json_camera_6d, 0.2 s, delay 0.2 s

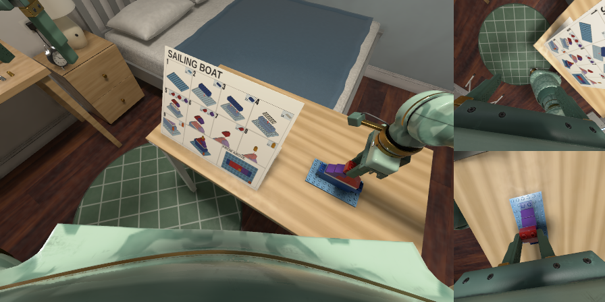R 344 45 469, 1 48 88, 54 -75 40, 31. L -333 -169 303, 2 47 88, 100 3 -4, 110. Base. Camera 561, -2 -47 -88
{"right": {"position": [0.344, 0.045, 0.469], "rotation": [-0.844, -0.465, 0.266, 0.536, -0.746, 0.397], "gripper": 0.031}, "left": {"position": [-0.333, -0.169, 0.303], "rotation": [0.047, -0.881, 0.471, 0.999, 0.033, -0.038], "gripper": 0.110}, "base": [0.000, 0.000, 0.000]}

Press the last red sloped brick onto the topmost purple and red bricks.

{"right": {"position": [0.349, 0.050, 0.478], "rotation": [-0.843, -0.465, 0.269, 0.537, -0.745, 0.395], "gripper": 0.000}, "left": {"position": [-0.333, -0.169, 0.304], "rotation": [0.047, -0.881, 0.472, 0.999, 0.033, -0.037], "gripper": 0.110}, "base": [0.000, 0.000, 0.000]}
